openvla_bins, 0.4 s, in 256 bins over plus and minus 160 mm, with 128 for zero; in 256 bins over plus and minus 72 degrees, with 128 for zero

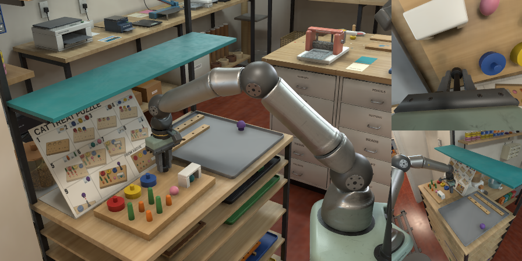R -107 121 1537, 2 88 47, -73 33 -59, 27. Base. Camera 832, -5 -89 -44

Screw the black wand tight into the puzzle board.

128 129 128 128 128 128 96 128 128 128
